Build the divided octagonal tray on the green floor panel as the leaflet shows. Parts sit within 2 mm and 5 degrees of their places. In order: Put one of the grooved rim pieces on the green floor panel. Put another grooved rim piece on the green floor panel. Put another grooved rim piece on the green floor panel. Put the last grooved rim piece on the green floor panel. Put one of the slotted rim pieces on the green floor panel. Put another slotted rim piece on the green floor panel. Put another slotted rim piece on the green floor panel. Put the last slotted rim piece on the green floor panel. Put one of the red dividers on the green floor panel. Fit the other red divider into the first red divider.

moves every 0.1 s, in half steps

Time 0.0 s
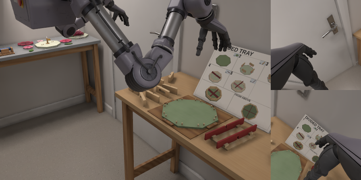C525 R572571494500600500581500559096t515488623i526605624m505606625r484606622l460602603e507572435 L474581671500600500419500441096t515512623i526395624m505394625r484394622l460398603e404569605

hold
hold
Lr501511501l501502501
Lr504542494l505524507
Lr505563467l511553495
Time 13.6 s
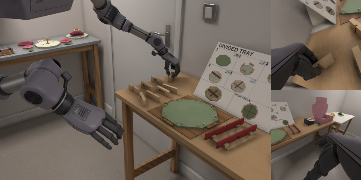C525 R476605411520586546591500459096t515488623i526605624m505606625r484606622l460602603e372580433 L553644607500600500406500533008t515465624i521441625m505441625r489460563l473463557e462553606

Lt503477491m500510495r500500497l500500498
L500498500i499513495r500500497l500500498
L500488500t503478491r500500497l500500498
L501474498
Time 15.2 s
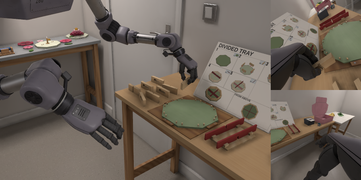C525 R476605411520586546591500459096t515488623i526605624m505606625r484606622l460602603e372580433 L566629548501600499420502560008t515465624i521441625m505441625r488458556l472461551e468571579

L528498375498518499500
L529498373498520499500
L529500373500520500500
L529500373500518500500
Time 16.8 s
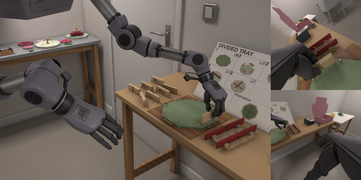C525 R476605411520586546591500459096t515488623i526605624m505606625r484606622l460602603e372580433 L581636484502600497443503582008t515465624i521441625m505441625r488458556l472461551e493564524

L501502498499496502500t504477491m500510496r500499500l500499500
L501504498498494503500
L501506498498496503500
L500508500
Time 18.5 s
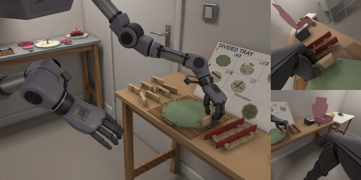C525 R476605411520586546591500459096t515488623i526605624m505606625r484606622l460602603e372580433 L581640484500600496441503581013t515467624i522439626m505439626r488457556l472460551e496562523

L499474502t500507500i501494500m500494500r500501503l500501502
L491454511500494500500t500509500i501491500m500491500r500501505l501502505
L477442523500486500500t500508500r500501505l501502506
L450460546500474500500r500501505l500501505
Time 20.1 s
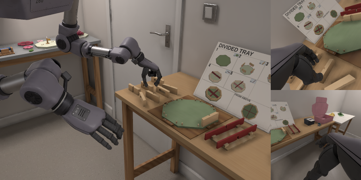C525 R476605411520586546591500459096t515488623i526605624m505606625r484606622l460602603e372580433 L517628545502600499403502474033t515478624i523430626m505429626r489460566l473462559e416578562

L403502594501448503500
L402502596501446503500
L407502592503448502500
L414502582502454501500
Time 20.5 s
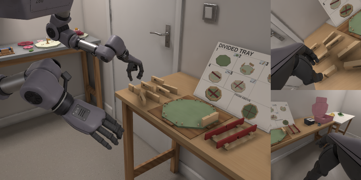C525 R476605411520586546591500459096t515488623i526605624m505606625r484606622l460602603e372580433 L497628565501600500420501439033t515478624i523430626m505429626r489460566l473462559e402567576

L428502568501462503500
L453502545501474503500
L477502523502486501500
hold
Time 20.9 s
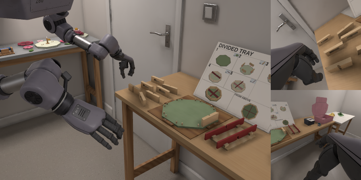C525 R476605411520586546591500459096t515488623i526605624m505606625r484606622l460602603e372580433 L488628573500600500432500427033t515478624i523430626m505429626r489460566l473462559e396559584

hold
L500500500
hold
B500500499
B497501489
B492504471
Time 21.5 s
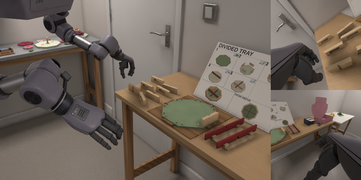C525 R475604410521586546591500458096t515488623i526605624m505606625r484606622l460602603e371580434 L488628573500600500431500428033t515478624i523430626m505429626r489460566l473462559e397559584

B488506455
B486507449
B487506453
B491505466
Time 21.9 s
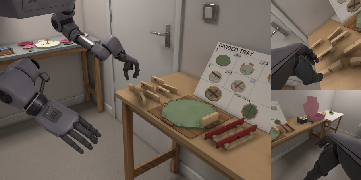C525 R458605407527586543584500446096t515488623i526605624m505606625r484606622l460602603e359580445 L494628566500600500421500438033t515478624i523430626m505429626r489460566l473462559e406559590

B497502487
hold
hold
hold
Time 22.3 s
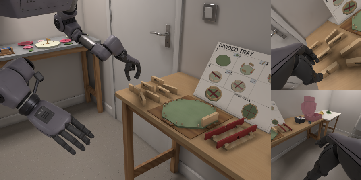C525 R456605407528586542583500444096t515488623i526605624m505606625r484606622l460602603e357580447 L496628565500600500420500440033t515478624i523430626m505429626r489460566l473462559e407559591

hold
hold
L500502500t500499500i500502500m500501500
L497516501t500496500i499505500m500504500
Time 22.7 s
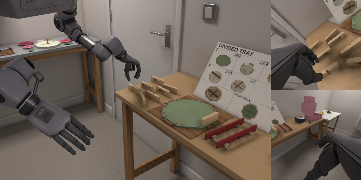C525 R456605407528586542583500444096t515488623i526605624m505606625r484606622l460602603e357580447 L496629565500600500420500440032t515477624i522431626m505430626r489460566l473462559e407559591

L496530502t500495500i499507500m500506500
L497542501t500495500i499507500m500506500
L500548500t500496500i499507500m500506500
L500548500t500496500i499507500m500506500
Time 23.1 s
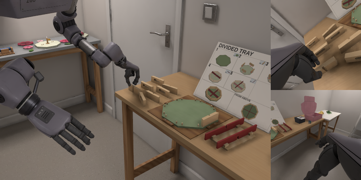C525 R456605407528586542583500444096t515488623i526605624m505606625r484606622l460602603e357580447 L495638565500600500420500440018t515471624i522439626m505438626r489460566l473462559e407561587

L500544500t500496500i499507499m500506499
L500530500t500496500i499507499m500506499
L500516500t500501500i500502499m500505500
Lt500498499i500502499m500499500
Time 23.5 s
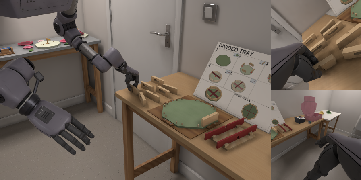C525 R456605407528586542583500444096t515488623i526605624m505606625r484606622l460602603e357580447 L495644565500600500420500440012t515471625i521444625m505444626r489460566l473462559e408563585

Lt501489497i500505498m500502498r500500499
Lt502480494i499509497m500506496r500500497l500500498
Lt503476492i499512496m500510495
Li499513495r500500497l500500497
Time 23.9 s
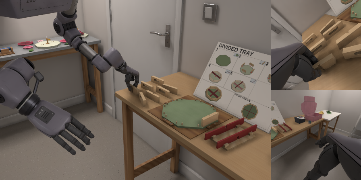C525 R456605407528586542583500444096t515488623i526605624m505606625r484606622l460602603e357580447 L495644565500600500420500440009t515467624i521444626m505443625r489460563l473462557e408563585

L500498500r500500497
L500488500l500500498
L503476499r500500497l500500498
L509454497
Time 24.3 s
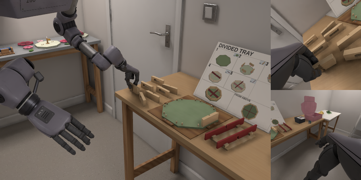C525 R456605407528586542583500444096t515488623i526605624m505606625r484606622l460602603e357580447 L495640565500600500420500440009t515468624i521444626m505443624r489459560l473462554e408563586

L521436490r500499497l500499498
L546440478
L574460465
L600478451r500499498l500499498
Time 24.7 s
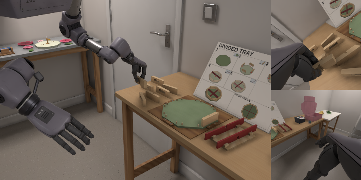C525 R456605407528586542583500444096t515488623i526605624m505606625r484606622l460602603e357580447 L507629559500600500420500440009t515468624i521444626m505443624r488458557l473461553e415566586

L613492446501500498500
L616498445501502498500
L614500444501502498500
L617500443
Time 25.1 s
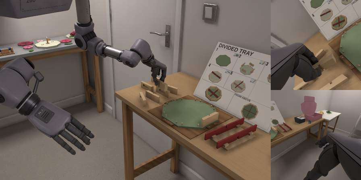C525 R456605407528586542583500444096t515488623i526605624m505606625r484606622l460602603e357580447 L533629547501600501419501441009t515468624i521444626m505443624r488458556l472461551e436578573

L617500443
L615498447501502498500
L613498446
L614500444501502496500
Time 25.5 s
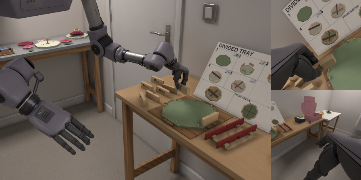C525 R456605407528586542583500444096t515488623i526605624m505606625r484606622l460602603e357580447 L558629535501600501419502442009t515468624i521444626m505443624r488458556l472461551e459582556

L614500444
L603500451
L588504458
L560520471
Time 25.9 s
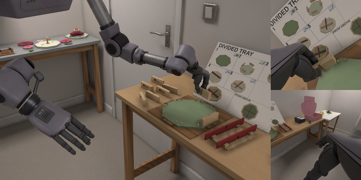C525 R456605407528586542583500444096t515488623i526605624m505606625r484606622l460602603e357580447 L579629525502600502419503442009t515468624i521444626m505443624r488458556l472461551e479577540

L533536483
L511538495
L500526500
L499514502501500498500
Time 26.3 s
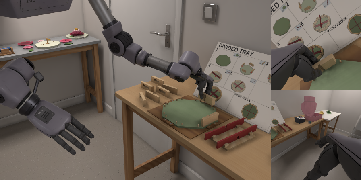C525 R456605407528586542583500444096t515488623i526605624m505606625r484606622l460602603e357580447 L582636524503600502419503442009t515468624i521444626m505443624r488458556l472461551e484575535

hold
hold
hold
L501502503497494498500
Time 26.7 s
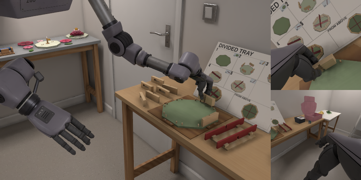C525 R456605407528586542583500444096t515488623i526605624m505606625r484606622l460602603e357580447 L582636524503600502419504442009t515468624i521444626m505443624r488458556l472461551e483575535

L504504505495490497500
L504508505497492498500
L502508501
L501510498
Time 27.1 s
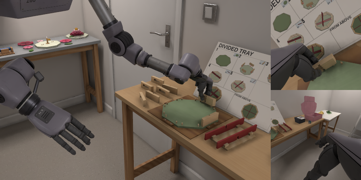C525 R456605407528586542583500444096t515488623i526605624m505606625r484606622l460602603e357580447 L582638524505600500422503438009t515468624i521444626m505443624r488458556l472461551e484574535

L500514500
L500514500
L500512500
hold
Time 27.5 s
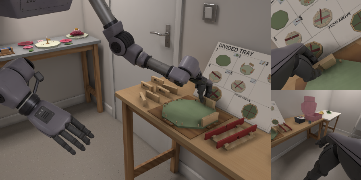C525 R456605407528586542583500444096t515488623i526605624m505606625r484606622l460602603e357580447 L582641524505600500422503438009t515468624i521444626m505443624r488458556l472461551e485574534

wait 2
Lt502489497i499507498m500504499
L500498500t500501500i500501500m500501500
Li500499500m500499500
L498500499
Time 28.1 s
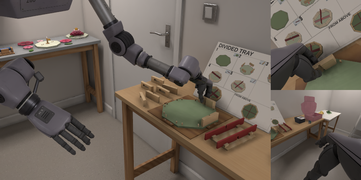C525 R456605407528586542583500444096t515488623i526605624m505606625r484606622l460602603e357580447 L582640524505600500422503438012t515470625i521443626m505443625r488458556l472461551e485574534

Lt500500499i500499500m500499500
L497498498i500499500m500499500
L498488499t500504500i501495500m500495500r500500501
L497474501t500507500i501486499m500491499r500501505l500501504
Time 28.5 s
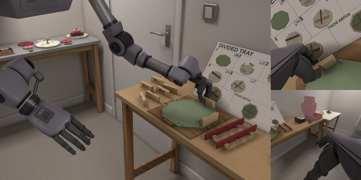C525 R456605407528586542583500444096t515488623i526605624m505606625r484606622l460602603e357580447 L582639524505600500422503438015t515471624i521441626m505440625r488458556l472461551e484574534

L491454511t500509500m500489500r500503506l501502505
L479442524501498503500t500505500r500502507l500502505
L456456548501494503500t500501500i500498500r500501505l500501504
L433476568501490503500r500500504l500500503
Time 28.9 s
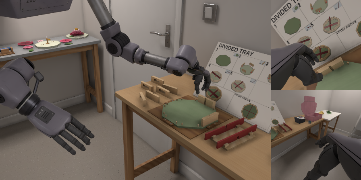C525 R456605407528586542583500444096t515488623i526605624m505606625r484606622l460602603e357580447 L577629529504600500423503436034t515478624i523428625m505429625r489460564l473463557e478577542

L416494586501488503500
L412500593501488503500
L410500596499488504500l500500501
L413502591499488504500
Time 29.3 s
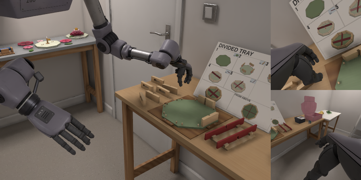C525 R456605407528586542583500444096t515488623i526605624m505606625r484606622l460602603e357580446 L558628548502600500429502430033t515477624i523429625m505429625r489460566l473463559e464579564

L420514584501490503500
L432524570501492503500
L458526544501494503500
L480522523501496503500
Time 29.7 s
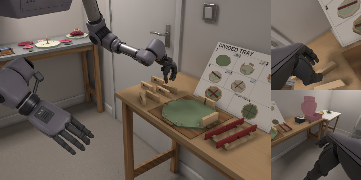C525 R456605407528586542583501444096t515488623i526605624m505606625r484606622l460602603e357580446 L544632563501600500433500426033t515477624i523429625m505429625r489460566l473463560e453575581

L493512507
hold
L500500500
hold
L500502500i500501500m500501500
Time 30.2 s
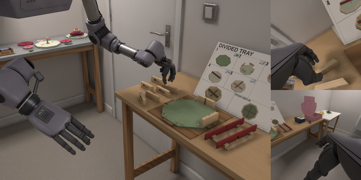C525 R456605407528586542583500444096t515488623i526605624m505606625r484606622l460602603e357580447 L543634564500600500434500425033t515477624i523429625m505429625r489460566l473463560e453575581

L502510501t500496500i500505500m500504500
L502520501
L500528500498500499500i500505500m500504500
L500532500t500497500i500505500m500504500
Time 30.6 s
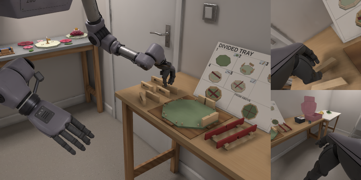C525 R456605407528586542583500444096t515488623i526605624m505606625r484606622l460602603e357580447 L543638564500600500434500425024t515474624i522435625m505434625r489460566l473463560e452575579

L500532500t500497500i500505500m500504500
L500528500t500497500i500505500m500504500
L500518500t500497500i500505500m500504500
L500510500t500497500i500505500m500504500
